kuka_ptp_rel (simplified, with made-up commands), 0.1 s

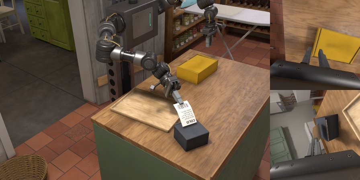R joints 93 52 -102 86 -32 -51 35, 757 -493 153, 84 -40 -37, -34 16 -93, 0. L joints 125 15 -123 95 -63 29 -15, 559 154 166, 5 0 -100, -4 -100 0, 24. Torso joints 684. Base. Camera 1314 -1429 920, -56 63 -54, 76 65 -4

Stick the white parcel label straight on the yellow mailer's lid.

R: PTP_REL {A1 0.05, A2 0.24, A3 0.83, A4 0.80, A5 -1.34, A6 -0.43, A7 0.59}
R: GRIP(0.0)
L: PTP_REL {A1 0.00, A2 0.07, A3 0.02, A4 0.13, A5 0.02, A6 -0.08, A7 0.07}
